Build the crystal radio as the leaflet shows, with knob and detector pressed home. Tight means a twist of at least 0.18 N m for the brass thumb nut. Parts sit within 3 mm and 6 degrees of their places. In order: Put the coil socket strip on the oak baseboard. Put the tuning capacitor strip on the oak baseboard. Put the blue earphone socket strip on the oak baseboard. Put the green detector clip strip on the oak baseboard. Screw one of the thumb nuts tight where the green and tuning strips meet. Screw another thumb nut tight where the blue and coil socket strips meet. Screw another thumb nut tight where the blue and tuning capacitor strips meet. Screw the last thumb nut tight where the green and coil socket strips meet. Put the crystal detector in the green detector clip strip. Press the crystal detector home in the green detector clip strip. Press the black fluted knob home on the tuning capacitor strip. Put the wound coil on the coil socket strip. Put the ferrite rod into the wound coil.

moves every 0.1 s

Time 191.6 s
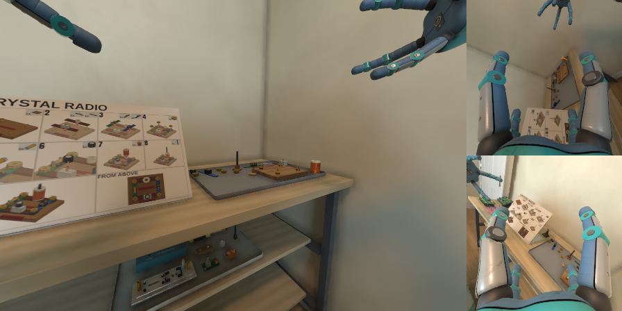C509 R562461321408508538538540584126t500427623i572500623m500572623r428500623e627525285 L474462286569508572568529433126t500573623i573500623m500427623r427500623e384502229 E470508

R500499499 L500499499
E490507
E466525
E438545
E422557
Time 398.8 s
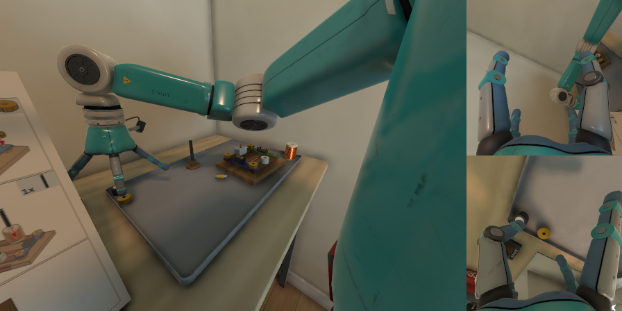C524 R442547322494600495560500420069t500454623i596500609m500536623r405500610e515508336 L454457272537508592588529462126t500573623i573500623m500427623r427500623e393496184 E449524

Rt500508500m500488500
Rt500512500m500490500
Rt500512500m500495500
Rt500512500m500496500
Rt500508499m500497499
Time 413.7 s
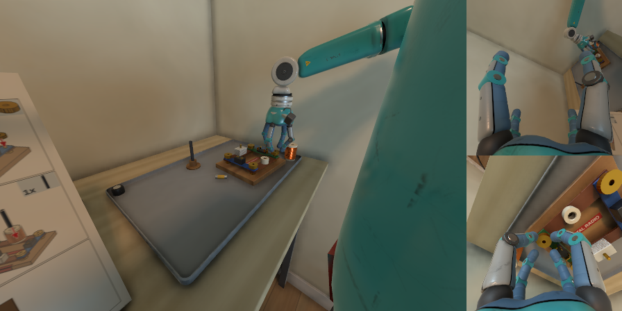C524 R538545369500600500424500565031t500478623i522500623m500522623r478500623e601469339 L454457272537508592588529462126t500573623i573500623m500427623r427500623e393496184 E449524

R500509500500487500500
R500506499
hold
hold
Rt500502500i499500500m500499500r501500500
Rt500505500i495500500m500496500r505500500
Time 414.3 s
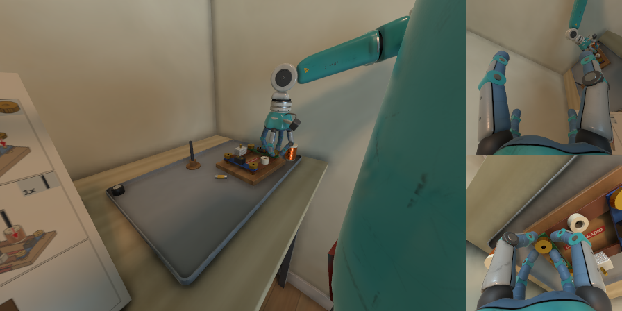C524 R538548369500600500417500555030t500478623i522500623m500521623r478500623e601472339 L454457272537508592588529462126t500573623i573500623m500427623r427500623e393496184 E449524

Rt500505500
Rt500505500i495500500m500496500
Rt500501500i495500500m500495500r505500500
Rt500504498i496500498m500496498r505500498
Rt500508496i490500495m500490495r511500495
Rt500510495i489500494m500489494r513500493
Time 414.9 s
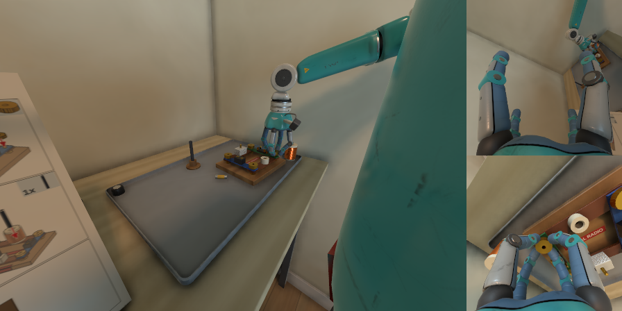C524 R538548369500600499417500555021t500483623i517500623m500517623r482500623e601472339 L454457272537508592588529462126t500573623i573500623m500427623r427500623e393496184 E449524

Rr512500494
R500498500500518500500
R500498500500542500500
R500498500500556501500
R500498500500560501500
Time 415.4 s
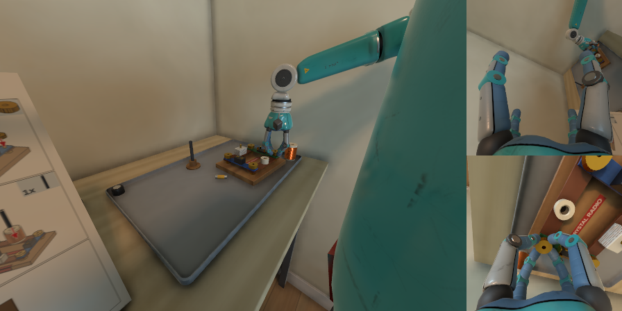C524 R538548369500600500465500594020t500483623i517500622m500517622r483500623e601472339 L454457272537508592588529462126t500573623i573500623m500427623r427500623e393496184 E449524

R500498500500560500500
R500498500500560500500e502504499
R500498499500561501500
R500498499500561501500
R500498499500560500500
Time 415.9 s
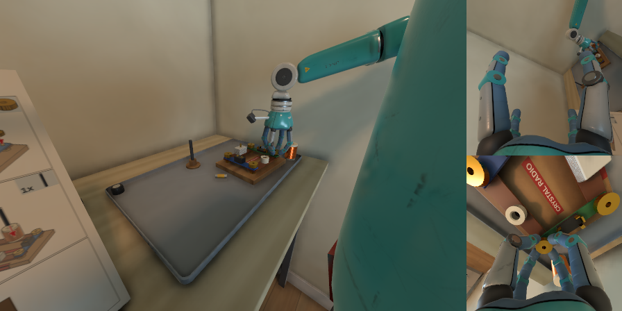C524 R538548369500600500569500573020t500483623i517500622m500517622r483500623e601472339 L454456272537508592588529462126t500573623i573500623m500427623r427500623e392495184 E449524

R500498499500560500500
R500498499500560501500i489500495m500489495
R500498499500560501500t500510495i487500493m500487493r514500493
R500498499500561501500t500511495i486500493m500485493r516500492
R500498500500561501500t500512494i484500492m500484492r517500491
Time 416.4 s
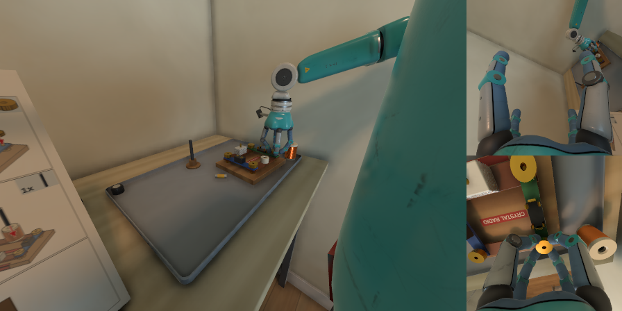C524 R538548369500600500596500470020t500483623i516500622m500517622r483500623e601472339 L454456272537508592588529462126t500573623i573500623m500427623r427500623e392495184 E449524

R500498500500560501500e502505499
R500498500499560501500
R500498500499561500500r516500491
R499498500500560500500t500511494i486500492m500485492r515500492
R499498500500561500500t500508496i489500495m500489495r511500494
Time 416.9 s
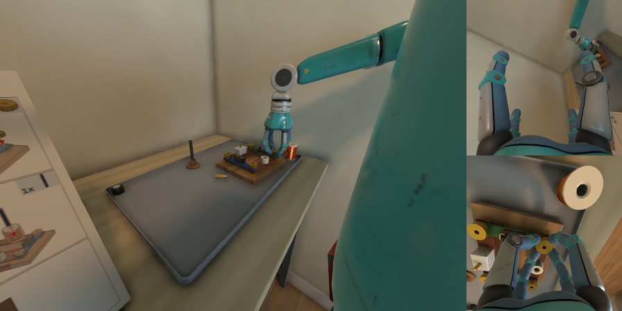C524 R538548369500600500515500401020t500483623i517500622m500517622r483500622e601474339 L454456272537508592588529462126t500573623i573500623m500427623r427500623e393496184 E449524

R500498499500560501500t500509496i487500494m500487494r513500494
R500498499500560501500t500511495i485500493m500485493r515500493
R500498499500561500500t500512494i484500492m500484492r516500492
R500498500499560500500t500510495i488500494m500488494r513500494
R500499500500560501500t500508496i490500495m500490495r511500494
